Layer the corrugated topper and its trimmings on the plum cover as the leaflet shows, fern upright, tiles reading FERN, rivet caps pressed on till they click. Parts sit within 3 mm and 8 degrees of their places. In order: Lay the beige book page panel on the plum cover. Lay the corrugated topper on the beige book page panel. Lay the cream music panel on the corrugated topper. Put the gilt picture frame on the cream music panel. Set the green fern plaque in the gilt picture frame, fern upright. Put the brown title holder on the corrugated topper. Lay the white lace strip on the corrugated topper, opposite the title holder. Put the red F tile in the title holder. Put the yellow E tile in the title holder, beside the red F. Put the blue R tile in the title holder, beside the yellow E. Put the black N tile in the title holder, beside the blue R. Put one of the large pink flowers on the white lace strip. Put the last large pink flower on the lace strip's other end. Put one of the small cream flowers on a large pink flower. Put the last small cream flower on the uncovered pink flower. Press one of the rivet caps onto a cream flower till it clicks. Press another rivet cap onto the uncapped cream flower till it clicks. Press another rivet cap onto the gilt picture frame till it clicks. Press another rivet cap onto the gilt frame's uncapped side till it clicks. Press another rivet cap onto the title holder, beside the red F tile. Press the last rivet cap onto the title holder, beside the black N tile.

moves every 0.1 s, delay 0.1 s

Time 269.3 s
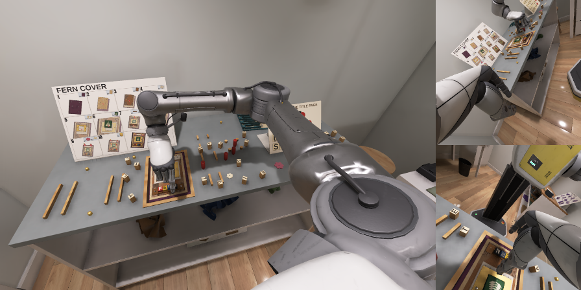C541 R461614342501600500523499403062t510498635i516606636m507547580r489543571e537559367 L350595260500600500459500409010t515469634i517431636m507453580r489456571e367520160 E465541

hold
hold
hold
R514500503t501507501i500497501
R529501508t502510501i500493501
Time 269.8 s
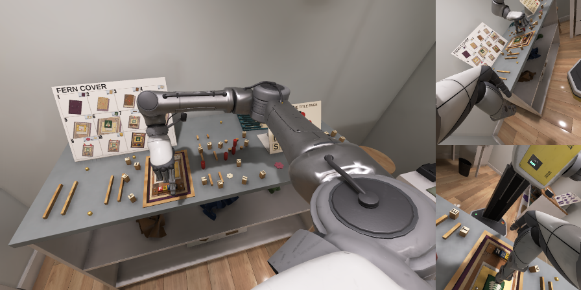C541 R461614342501600500523500403074t509490633i517612634m507547580r489543571e537559367 L350595260500600500459500409010t515469634i517431636m507453580r489456571e367520160 E465541

R546502512500499500500t502512501i500490501
R557502515500497499500t502511500i500490500e546491498
R563503517500495498500t502510497i500491500
R565503518500494497500t502510494i499491497
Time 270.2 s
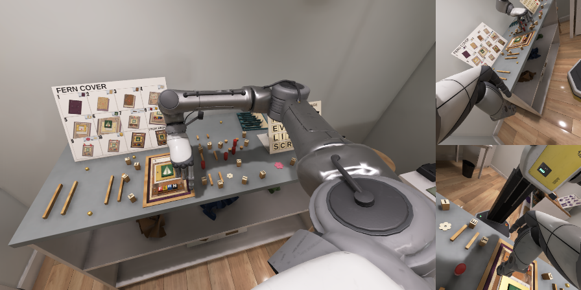C541 R477615347501600500525500403054t511503634i517601636m507547580r489543571e552557367 L350594260500600500458500409010t515469634i517431636m507453580r489456571e367520159 E465541

R566503518501493496500t503510491i500490494
R567503518501493495500t503510491i500490490
R566503518501493495500t501504495i500490491e539487486
R566503518501493495500t501501497i500496495e539486485
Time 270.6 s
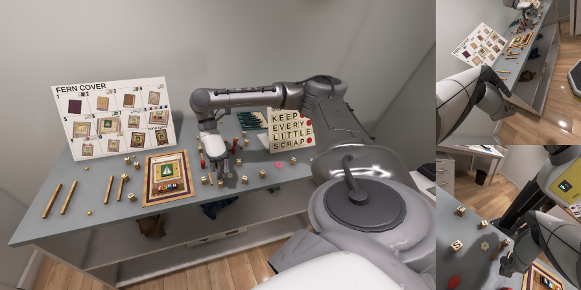C541 R504616355505600501534500406033t514517625i516587629m507547580r489543571e573552362 L350594260500600500459500409010t515469634i517431636m507453580r489456571e366520159 E465541

R567503518501493495500t500500499i500496498e537486483
R567503518501493496500e536487481
R567503518501493496500t500502500e533484480
R565503517501494496500t500503500
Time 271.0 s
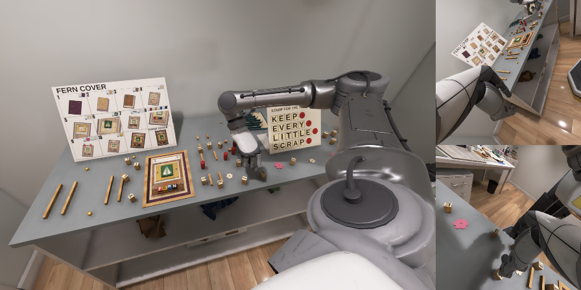C541 R532619363509600503543499410029t514519622i517580624m507547580r489543571e590547355 L350595260500600500459500409010t515469634i517431636m507453580r489456571e366520160 E465541

R557505515501496497500t500502501i500497500m500500499
R547506513501497498500t500504500i501494499m500500497r500501498
R531509508t500501500i500501500m500501500r500501500
R516510504m500500501r500500501
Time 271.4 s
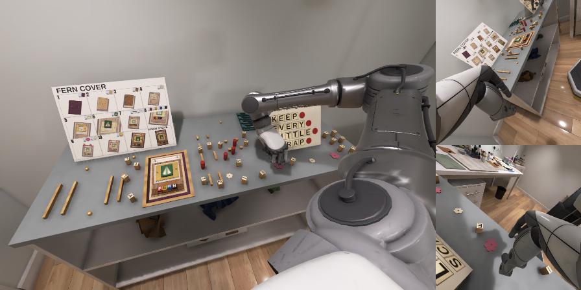C541 R555621370512599505548498412024t515522623i517577623m507547579r489543571e601541347 L350595260500600500459500409010t515469634i517431636m507453580r489456571e366520160 E465541

R507508502
R503504500i500501500
hold
hold
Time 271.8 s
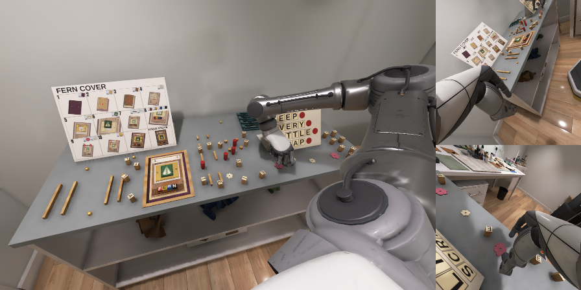C541 R560624371513599505549498413025t515522622i517580623m507547580r489544572e603541345 L350595260500600500459500409010t515469634i517431636m507453580r489456571e366520160 E465541

hold
hold
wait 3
R499499499
hold
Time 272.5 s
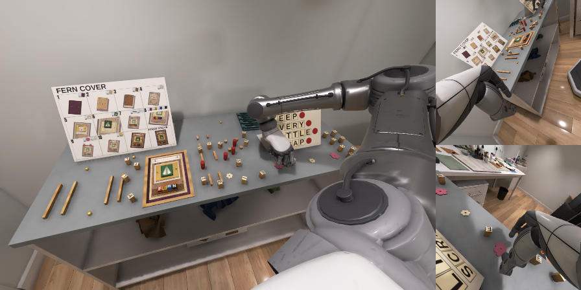C541 R560624371513599505549498413025t515522622i517580623m507547580r489543572e603541346 L350595260500600500459500409010t515469634i517431636m507453580r489456571e366520160 E465541

hold
hold
R504510502
R507519504
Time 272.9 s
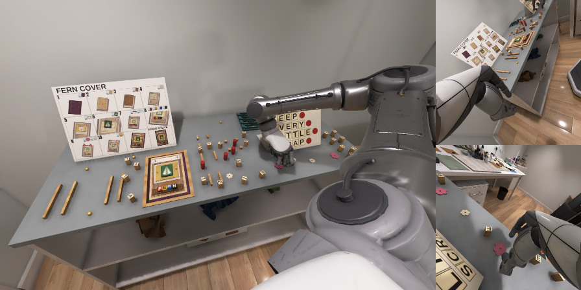C541 R560624371513599505549498413025t515522622i517580623m507547580r489543572e603541346 L350595260500600500459500409010t515469634i517431636m507453580r489456571e366520160 E465541

R506520503
R503513501500500500500
R501507499
hold
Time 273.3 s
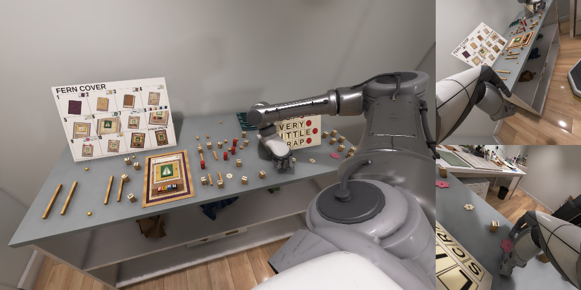C541 R562632372513599505549497413025t515522622i517580623m507547580r489543572e602545347 L350595260500600500459500409010t515469634i517431636m507453580r489456571e366520160 E465541

R500501499
Rt500502500i500498500
Rt501505500i501495500
hold
